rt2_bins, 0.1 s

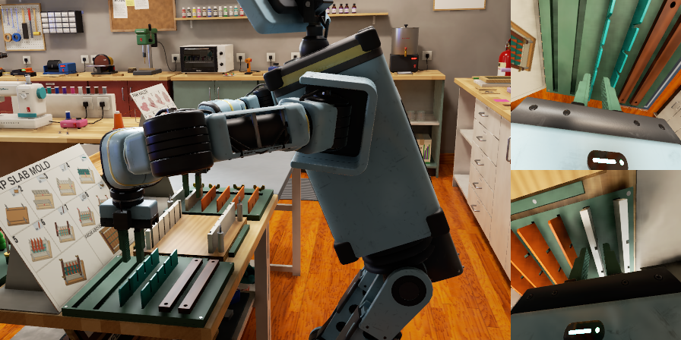R 497 -271 35, 0 0 -100, 100 0 0, 26. L 448 297 77, 0 0 -100, -100 0 0, 20. Base. Camera -27 1306 555, 19 -95 -26, -98 -19 -2

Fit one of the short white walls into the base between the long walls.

0 128 128 126 128 128 128 254 128 128 128 128 128 128 208 128 128 128
